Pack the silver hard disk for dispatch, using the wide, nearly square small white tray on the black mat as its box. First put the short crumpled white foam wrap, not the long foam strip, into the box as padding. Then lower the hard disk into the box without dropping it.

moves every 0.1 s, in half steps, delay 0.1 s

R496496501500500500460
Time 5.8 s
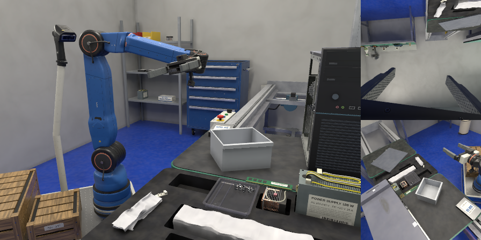C515 R487519489454506412586480453128

R496500495498504494460
R493504486495510487460
R491512474491516480500
R486516467489520474460
R487520462488522472475
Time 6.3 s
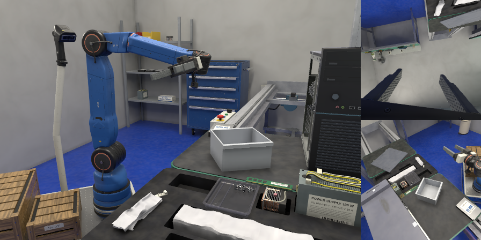C515 R486522485447508415579469448088

R487520462487524470500
R487522462487524469500
R487520462487524469500
R487520462489522470500
R489522462489522470500
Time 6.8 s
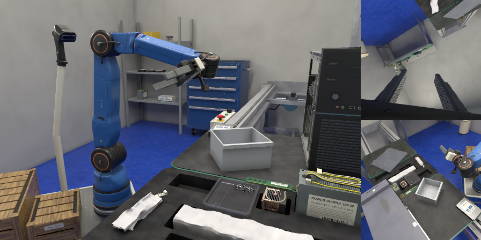C515 R483528474434515427555444438069

R489522462487524470500
R489520462487524469500
R489522463487524469500
R487522464487522470500
R491524463487522470500
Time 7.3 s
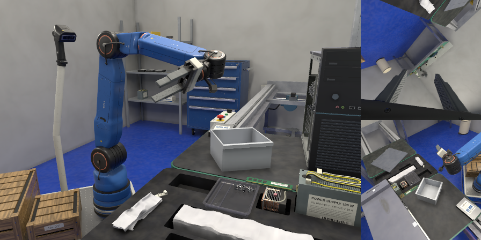C515 R481535464425528440523426437069

R490522461487522470500
R490522461487524470500
R491522463489524468500
R491522463489522468500
R493522462487522470500
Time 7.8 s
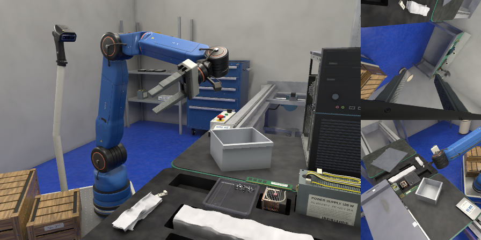C515 R479542454424543452489418444069

R492522460487522470500
R494524460487524469500
R492522460487524469500
R495522462487522470500
R493522462487522470500
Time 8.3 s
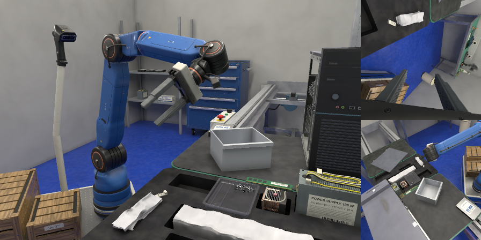C515 R478549443428558462456420459069

R494524460487522469500
R496524459487524469500
R496522459487522469500
R496522459487522470500
R495520462487522469500
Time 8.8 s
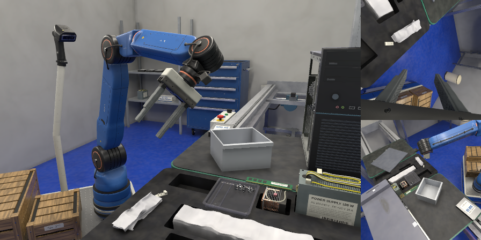C515 R477556432439573469429432480069

R496524459487524469500
R496524459487524469500
R498526458489522470500
R497524461487522469500
R497524461487522469500
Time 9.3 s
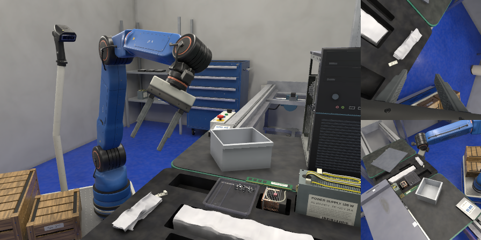C515 R477564421454584472412453503069

R499524460487522469500
R498526458487522469500
R497526461487524469500
R497526463487524469500
R497528463487522469500
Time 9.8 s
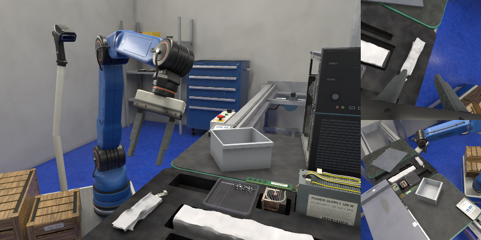C515 R476571410473591469406481527069

R498530465487522469500
R499532466487522469500
R500530475489520474500
R500524481491516480500
R499514490495510485500
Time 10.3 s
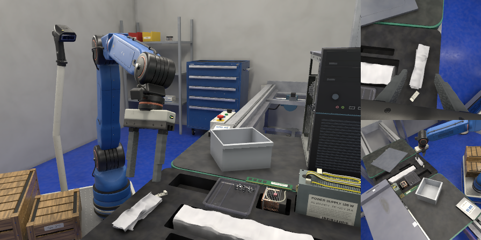C515 R477580402490592463411508545069

R497504497497504492500
hold
hold
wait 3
R496492501
hold
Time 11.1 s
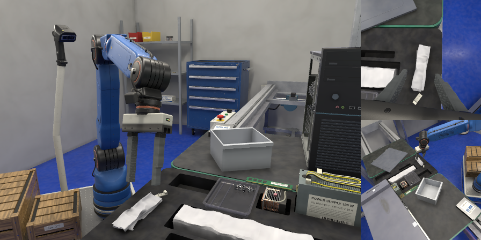C515 R477582401493592462413513548069

hold
hold
R495516493
R495536485
R492552477
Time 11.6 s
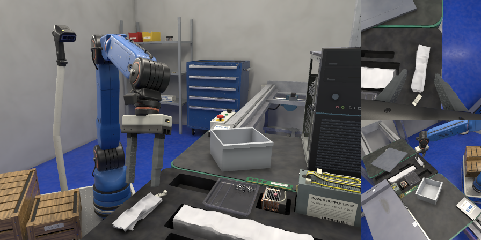C515 R476584400493592462413513548069

R492554477
R494544483
R496530489
R495520491
R495514493
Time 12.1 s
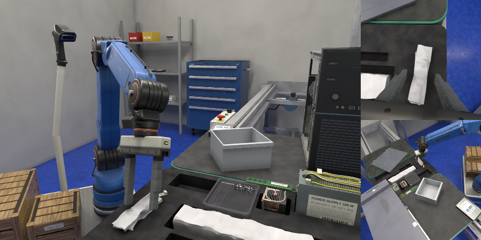C515 R475596395493592462413513548069

R497506497
hold
hold
R497502499499500498460
R497502499499500498460
R497502499499500498460
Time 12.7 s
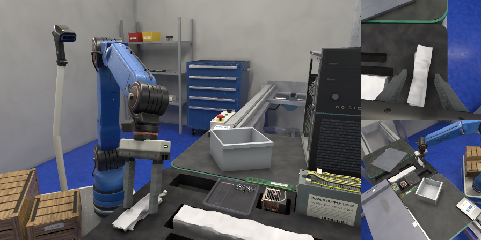C515 R475597395492592462413512548069

hold
hold
R500500500497500499460
R498496501498500501490
R498496501500500500490
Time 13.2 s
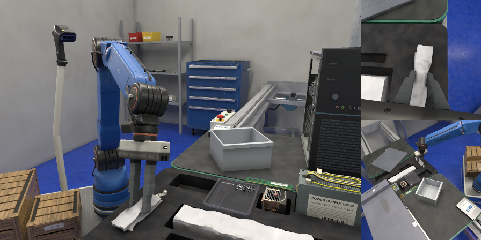C515 R475598394493592462413513548029

R498496501499500498490
R498494501499500498495
hold
R498496501
hold
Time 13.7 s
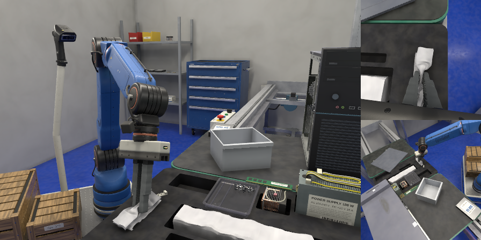C515 R475598394493592462413513548002

hold
hold
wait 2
R499474503
R501450504
R505422509500498500500
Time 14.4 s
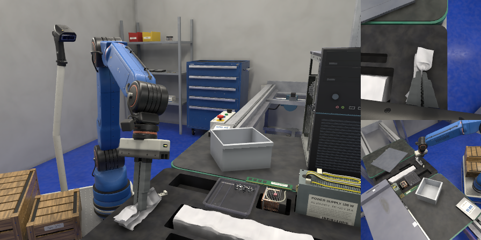C515 R475595395493592462413513548002

R514406514500494500500
R524400526499484503500
R533404535499472503500
R543416544499464503500
R550430550499462503500
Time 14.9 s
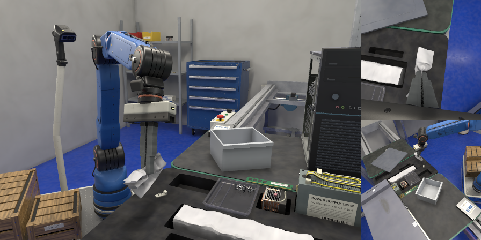C515 R481572401497592460407512535002

R556444557499462503500
R560454562501462502500
R563464565501462502500
R564472568501462502500
R567482570499460503500
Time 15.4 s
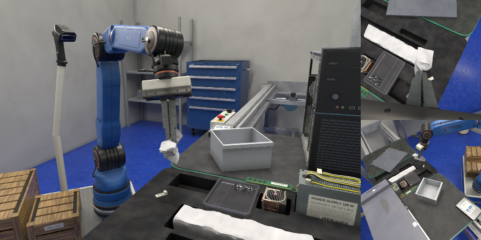C515 R497561416507592461400509502002

R565486570499460503500
R567490570501462502500
R568494572500462500500
R568496572500462500500
R566496572499460503500
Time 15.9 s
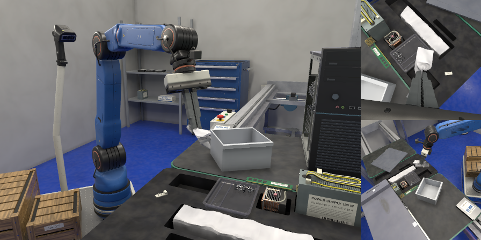C515 R515559434518592464406506468002

R566498572501460502500
R566498572501460502500
R566496572501462502500
R566496572499462503500
R566496572501462502500
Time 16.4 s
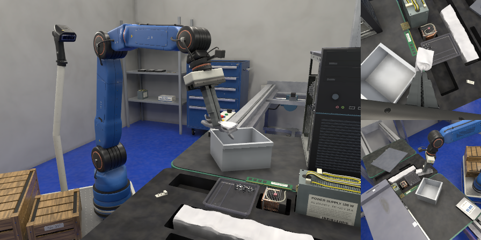C515 R533559453526592471422502437002

R564496573501462502500
R564498573501460502500
R563496571500462500500
R552496558500468500500
R537496544500478500500
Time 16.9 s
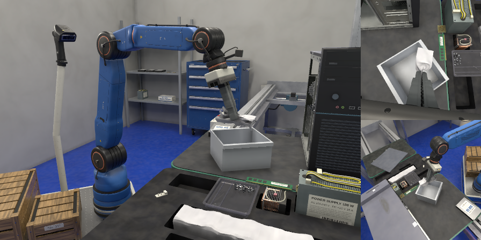C515 R550559471532593480447500415002

R519496523500488500500
R505496509
hold
hold
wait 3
R496522495500498500500
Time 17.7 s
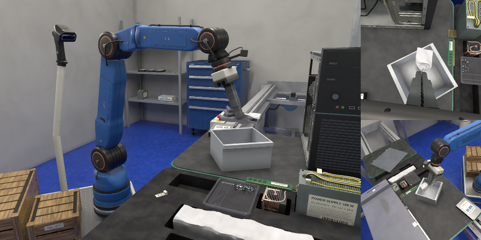C515 R554560475533593483454500411002

R494550489
R494574489500498500500
R494580496
R498584501
R499582503
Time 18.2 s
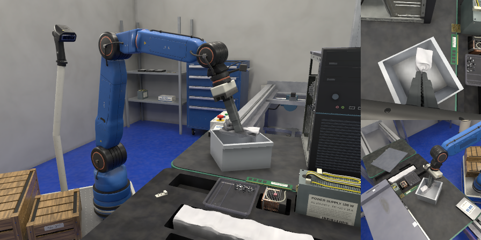C515 R553574473533593483455500411002

R498576501
R496564501
R496548501
R496532501
R498516501
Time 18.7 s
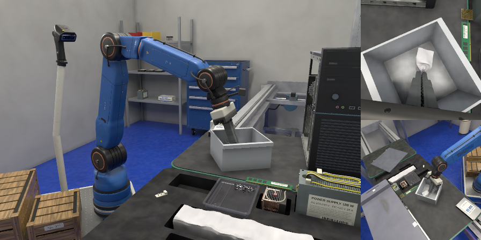C515 R553593474533593483455500411002

hold
hold
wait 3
R498496501500498500536
hold
hold
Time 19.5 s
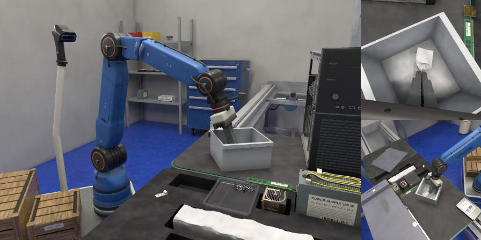C515 R553596473533593484456500410002

hold
hold
hold
R497484503
R493466505
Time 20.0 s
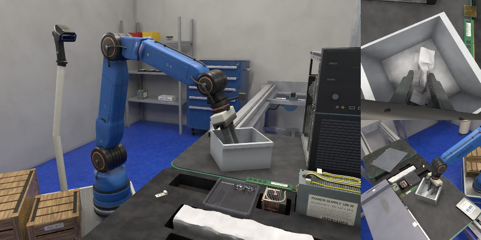C515 R553596473533593484456500410038

R489440506
R487420507
R486404507
R486398509
R486406515
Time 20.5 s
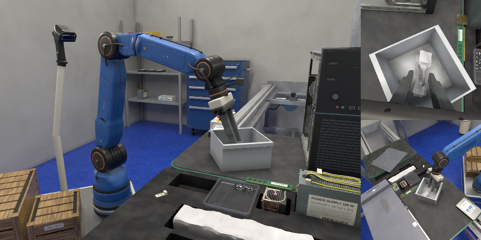C515 R551581475533593484456500410038

R492430524
R495458523
R498480513
hold
R498496501
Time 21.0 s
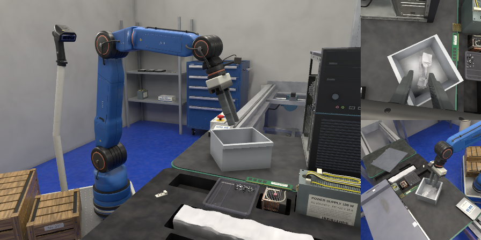C515 R549566479533593483456500410038

hold
R497496510499496498540
R497496522499486498540
R499498539500476500540
R499500551500468500540
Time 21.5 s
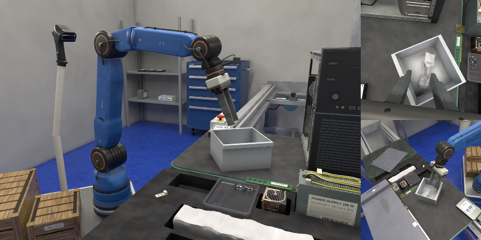C515 R549566482535593485462500408062

R500500559500462500540
R499498564500460500540
R499500564502460499540
R497500563502460499522
R496502561502462499500
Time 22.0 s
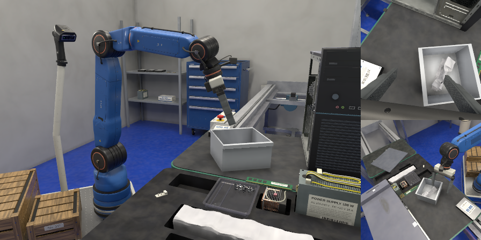C515 R549567497537593498495500400127

R499502562500462500500
R499502562500460500500
R496504561502460499500
R496504561501462497500
R497506563502462499500
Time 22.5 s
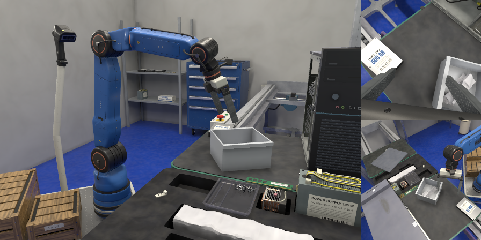C515 R549569513536593511530500405127

R497506563502460499500
R497508558502460499500
R495508559500462500500
R495510559500462500500
R495512559502460499500
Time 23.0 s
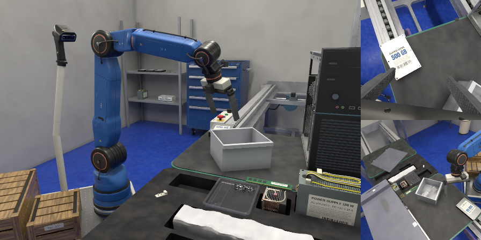C515 R549572529530593522561500421127

R497514558502460499500
R497516556500462500500
R497518556500462500500
R497524552502462499500
R498528547502462499500
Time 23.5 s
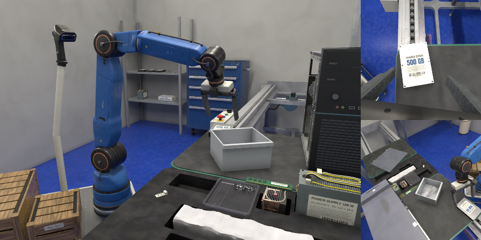C515 R548577543520593532585500447127

R499528539502466499500
R499524528500472500500
R499518515500482500500
hold
hold
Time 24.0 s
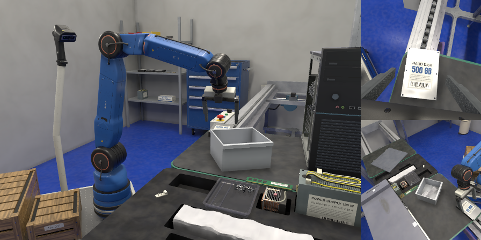C515 R549585550511593536595500469127

hold
R500518506500498500500
R502538512
R505548515
R505542513499500498500
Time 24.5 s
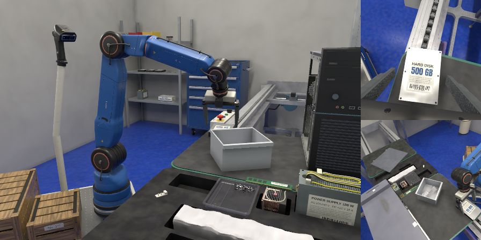C515 R549590552511593536595501470127

R502536512499498498500
R501524508
R499512504
hold
hold
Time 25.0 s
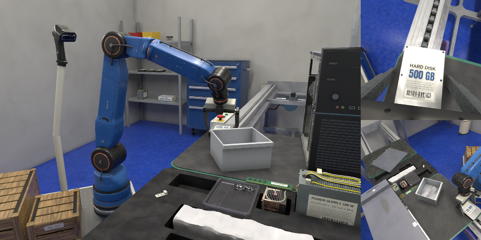C515 R550598554511593536596500471127

hold
R498496501500500500460
R498496501500500500460
R498496501500500500460
hold
R498496501500500500460
R499496503499500498490
R499496503499500498490
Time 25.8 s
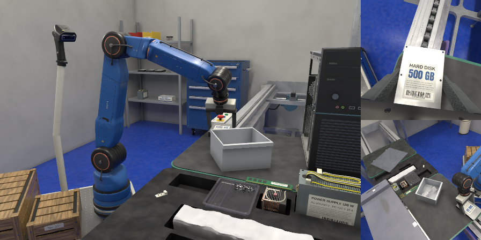C515 R550598554511593536596500471101

R499496503500500500490
hold
hold
R498496501
hold
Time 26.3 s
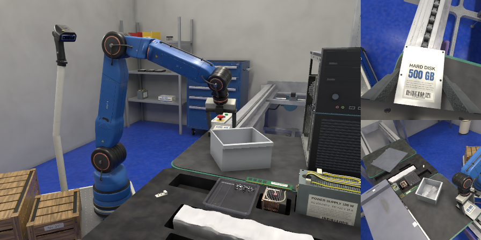C515 R550598554511593536596500471101

hold
R499474498
R499450496499502498500
R500418487499508498500
R500400477500516500500
R502398459500528500500
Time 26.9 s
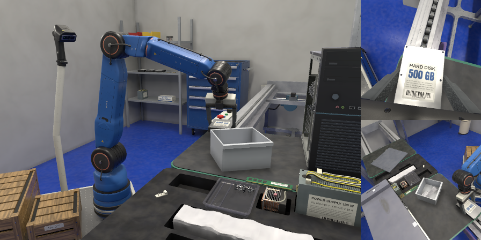C515 R550590553512593536595500469101

R503410444500534500500
R504428427500538500500
R504444414500538500500
R502462404500538500500
R502476397500538500500
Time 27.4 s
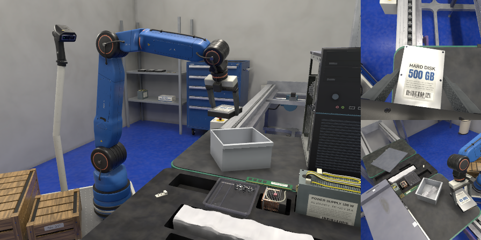C515 R552570537522593531581500442101

R503488395500538500500
R503494395499540498500
R503496395497540499500
R501494396498538501500
R501496396498538501500
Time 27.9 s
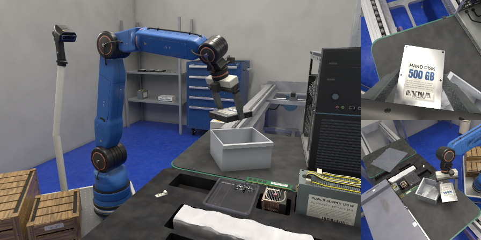C515 R553567510531592522556500417101

R501498394500538500500
R501496394498538501500
R502496397498538501500
R500496417497532499500
R499496437499524498500
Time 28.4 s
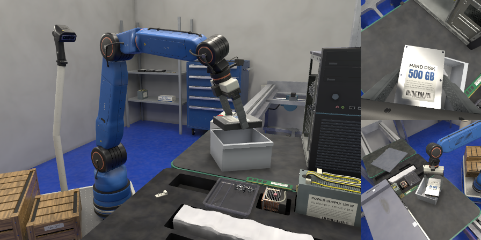C515 R554568482536593510525501403101

R499496466
hold
hold
hold
R496516501
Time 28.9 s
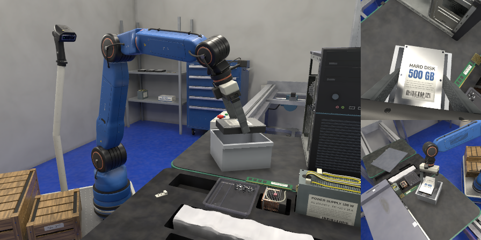C515 R554568474537593506515500401101

R496540501
R496556501
R496556501
R496558501500502500500
R496558501
